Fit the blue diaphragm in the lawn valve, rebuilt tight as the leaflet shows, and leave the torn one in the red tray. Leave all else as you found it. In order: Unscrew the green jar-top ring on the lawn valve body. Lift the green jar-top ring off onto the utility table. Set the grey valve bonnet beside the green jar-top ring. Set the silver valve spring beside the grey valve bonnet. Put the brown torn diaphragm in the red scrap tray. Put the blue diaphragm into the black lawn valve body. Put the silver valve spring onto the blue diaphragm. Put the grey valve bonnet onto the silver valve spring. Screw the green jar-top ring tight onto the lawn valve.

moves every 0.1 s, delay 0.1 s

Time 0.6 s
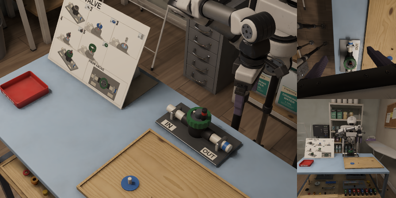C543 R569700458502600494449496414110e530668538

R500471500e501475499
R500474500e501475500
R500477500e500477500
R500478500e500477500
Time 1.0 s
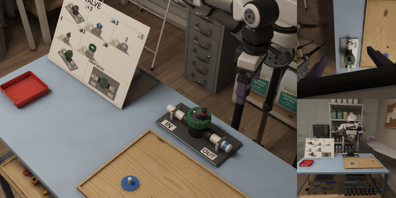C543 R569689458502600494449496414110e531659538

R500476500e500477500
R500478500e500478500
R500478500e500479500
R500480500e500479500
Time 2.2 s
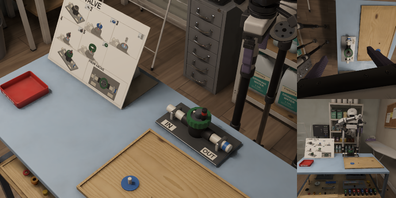C543 R569663458502600494449496414110e531632538

R500488500e498484501
R500494500
hold
hold
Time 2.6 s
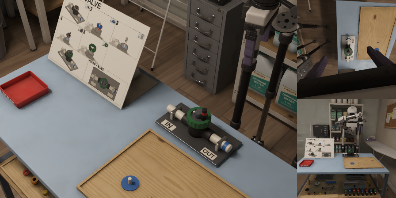C543 R569658458502600494449496414110e530626538

hold
hold
hold
B500499500
B501497500
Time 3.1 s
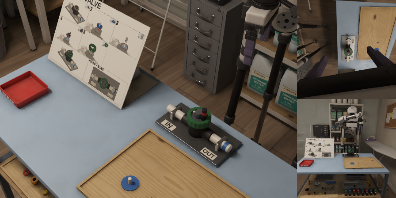C543 R569658458502600494449496414110e530626538

B501492500
B502488500
B502483500
B503479500
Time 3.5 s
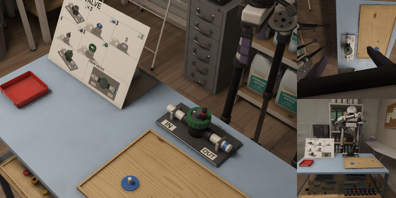C543 R566658460502600494449496414110e528626540

B504474500
B505471500
B505467500
B505464500
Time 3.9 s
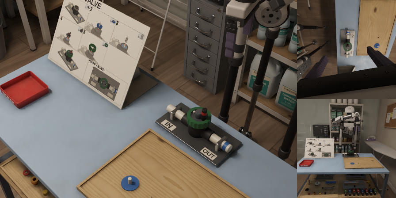C543 R557658466502600494449496414110e520626545

B506461500
B506459500
B507457500
B507455500
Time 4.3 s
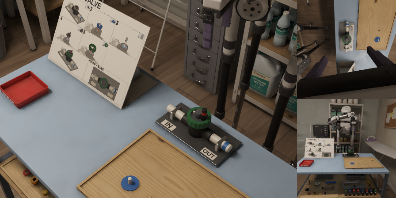C543 R544658476502600494449496414110e508626555

B507454500
B507453500
B507452500
B507452500
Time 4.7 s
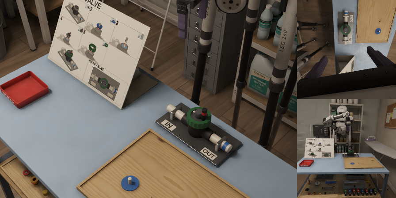C543 R529658487502600494449496414110e493626566

B507453500
B507454500
B507455500
B507457500
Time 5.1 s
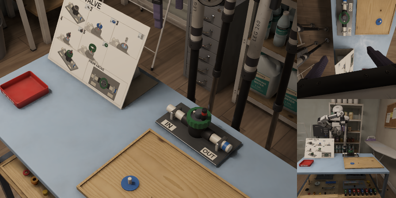C543 R514658498502600494449496414110e477626577

B506459500
B506462500
B505464500
B505468500
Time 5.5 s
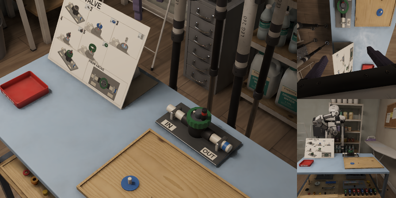C543 R501658508502600494449496414110e464626587

B504471500
B504476500
B503479500
B503484500
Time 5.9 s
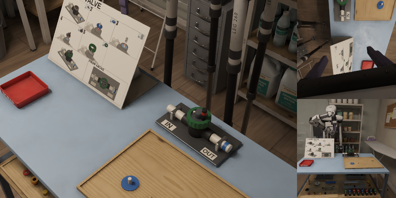C543 R491658515502600494449496414110e454626595

B502488500
B501493500
hold
hold
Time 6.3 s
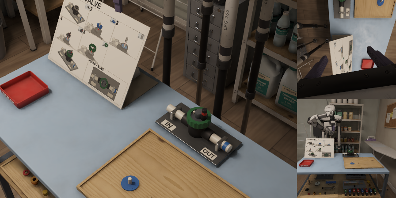C543 R488658518502600494449496414110e450626598

hold
hold
hold
R510511492500506500486e495506485
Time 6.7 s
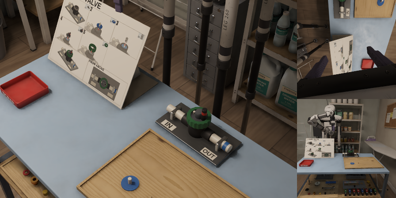C543 R488658518502600494449496414110e450626598

R521523483501513500500e489513469
R528532476501517500500e489513459
R530534475501519500500e492512456
R531534476500519500500e494515454
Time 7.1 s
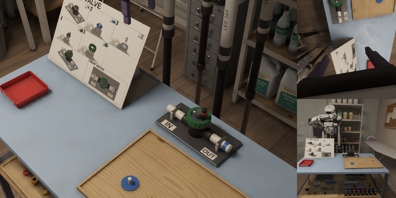C543 R496667511501600495435497424096e447630588

R531534475500519499500e498513454
R530534475500519499500e501513454
R531534475500519500500e504512454
R531534475500519500500e506516452
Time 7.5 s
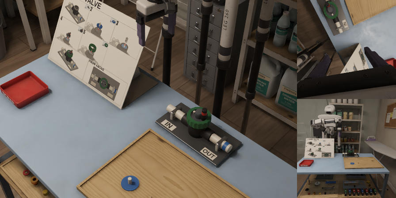C543 R509681501500600497417498444096e446634569

R531534475501519499500e508518452
R531534475501519499500e512513455
R531534475500519500500
R531534475500519500500
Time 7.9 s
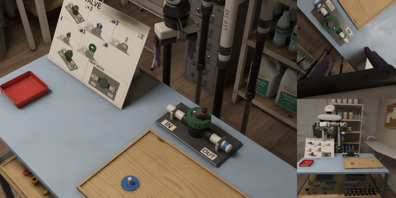C543 R522695491500600499405500468096e450641550

R531533475500519499500
R530534475500519499500
R529533475500519500500
R527530477500518500500
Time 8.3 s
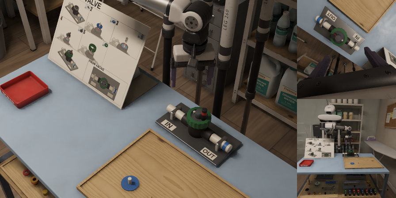C543 R534709482500600500400500494096e459642534

R524525481500515500500
R514516489500509499500
hold
R500500499
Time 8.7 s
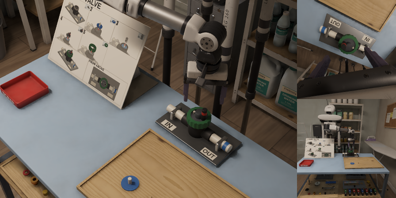C543 R542718475500600501401500512096e468645523

hold
hold
hold
R496509501500506500494
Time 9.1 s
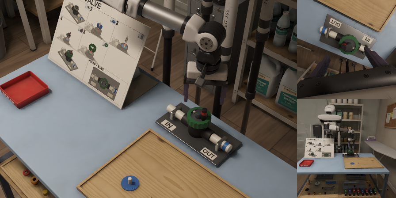C543 R542718475500600500401500512096e468645523

R493518501500513500500
R494525501500517500500
R497526500499517500500
R500527500499516500500
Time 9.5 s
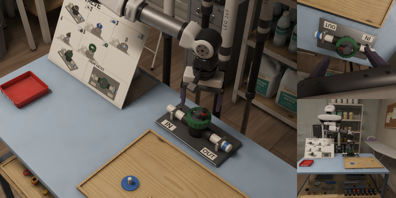C543 R540725476500600500404500529094e467647524

R500526500500516500500
R500524500500513500500
R500521500500509500500
R500513500
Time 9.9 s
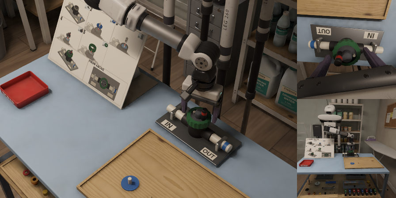C543 R540735476500600500412500547090e467651522

hold
hold
R499500500500500500460
R499500500500501500460
R500500500500501500460
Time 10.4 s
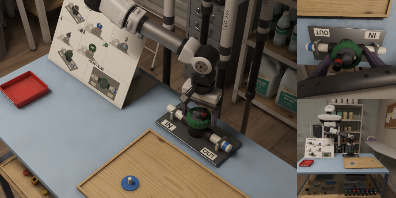C543 R540737476500600500413500549090e467653521

hold
hold
R500500500500499500460
R500500500500499500490
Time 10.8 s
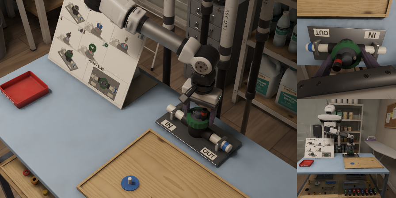C543 R540737476500600500413500550074e467653521

R500500500500500500490
R500500500500500500490
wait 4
R500500500500478500500
R500500500500456500500
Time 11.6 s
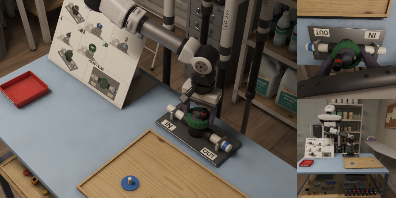C543 R540737476500600500413500549073e467653521

R500499500500443501500
R500499500500443501500
R500499500500442501500
R500499500500442501500
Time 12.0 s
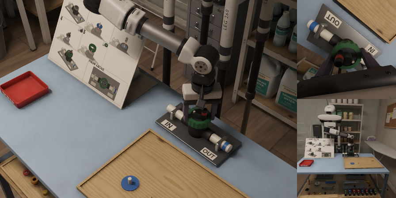C543 R540737476501600500401500483073e467655521

R500499500500442501500
R500499500500442501500
R500499500500442501500
R500499500500442501500
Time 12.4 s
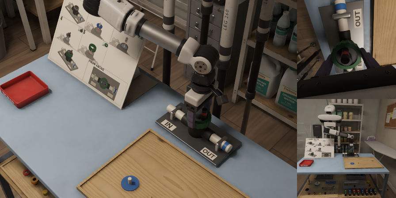C543 R540737476501600500444500417073e466657521

R500499500500442501500
R500499500500442501500
R500498500500443501500e499506500
R500498500500443501500
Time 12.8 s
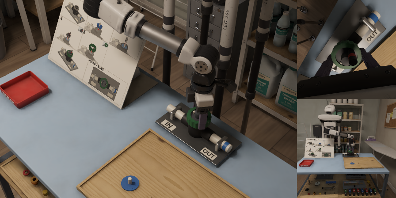C543 R540737476500600500521500402073e466658521

R500498500501442500500
R500498500501442500500
R500498500501442501500
R500498500500442501500
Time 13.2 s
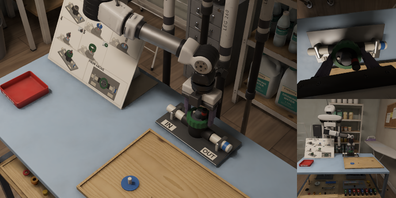C543 R540737476501600500585499447073e465661522

R500498500500442501500
R500498500500442501500
R500498500500442501500
R500498500500446501500
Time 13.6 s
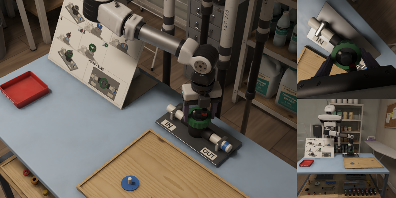C543 R540737476501600500597499524073e464662522

R500498500500465501500
R500498500500485501500
hold
hold
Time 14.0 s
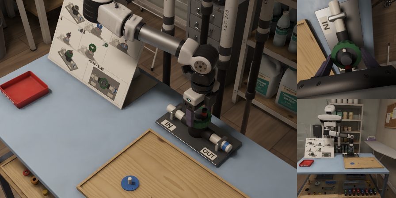C543 R540737476501600500573499569073e464662522

R500498500500500501510
hold
hold
hold
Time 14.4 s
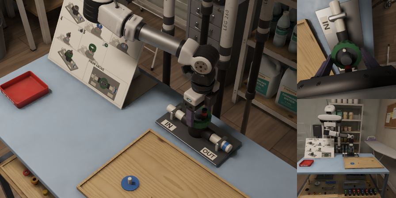C543 R540737476501600501572499569077e465662522

hold
hold
R500500500500504500500
R500500500499523500500
R500500500499543500500
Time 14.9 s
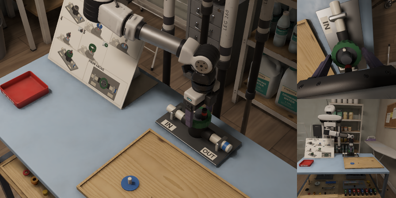C543 R540736476500600500573500568083e465662521

R500501500500555500500
R500500500500557500500
R500500500500557500500
R500500500499557500500
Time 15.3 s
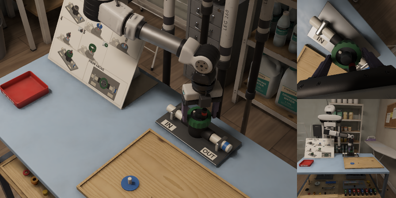C543 R540736476500600500600500507083e465661521

R500500500499558499500
R500500500499558499500
R500501500500557499500
R500501500500557500500e501499499
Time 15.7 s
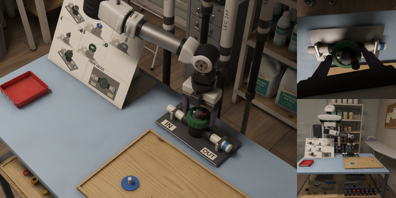C543 R540736476500600500575500433083e465659522

R500500500500557500500
R500500500499558500500
R500500500499558500500
R500500500500557500500
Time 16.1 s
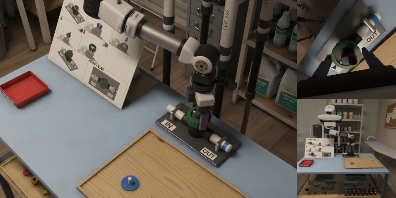C543 R540737476500600500505500400083e466658521

R500500500500557499500
R500500500499557499500
R500500500499558500500
R500500500500557500500
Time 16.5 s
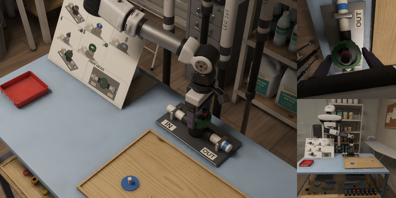C543 R540737476500600500432500427083e466656521

R500501500500557500500
R499500500500557500500
R500500500499558500500
R500500500499558500500
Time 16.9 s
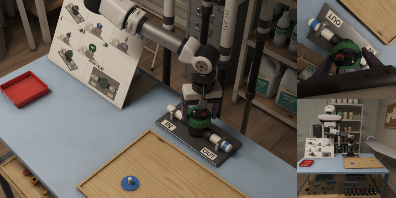C543 R540737476500600500400500497083e467654521

R500500500499557500500
R500500500500557499500e501497500
R500500500500558499500
R500501500500558500500
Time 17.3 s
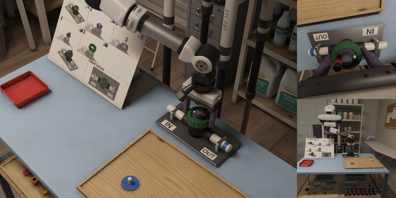C543 R540737476500600500428500570083e468651521

R500500500500557500500
R500500500499553500500
R500500500499535500500
R500500500500515500500
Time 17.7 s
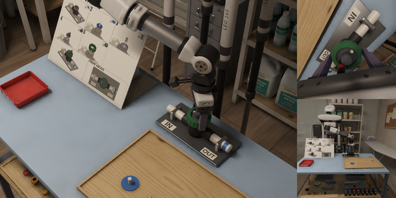C543 R540737476500600500499500600083e469649521

hold
R500500500500500500460
R500500500500500500460
R500500500500500500460
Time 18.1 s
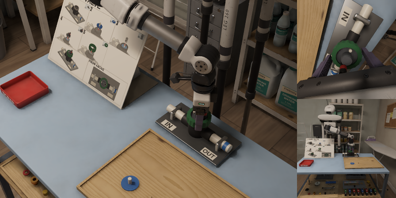C543 R540737476500600500512500599083e469648521

R500500500
R500500500500499500460
R500500500500499500490
R500500500500496500490
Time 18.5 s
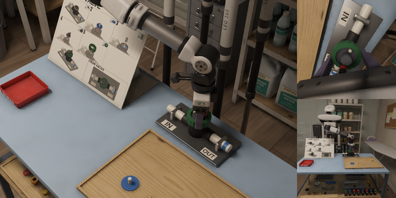C543 R540737476500600500512500599073e469648521

R500500500500478500490
R500500500500458500500
R500500500500445500500
R500499500501443500500
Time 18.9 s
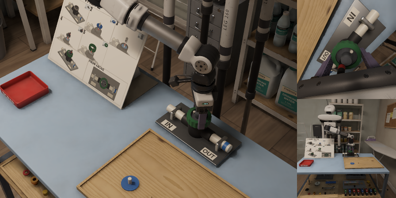C543 R540737476500600500483500599073e468649521

R500499500501443501500
R500499500501443501500
R500499500501442501500
R500499500501442501500
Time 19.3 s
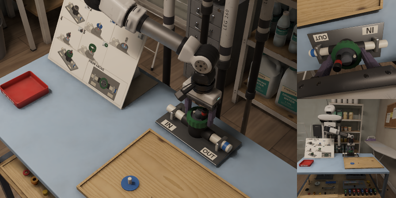C543 R540737476501600500418501557073e467652521

R500499500501442501500
R500499500501443501500
R500499500500443501500
R500499500500443501500
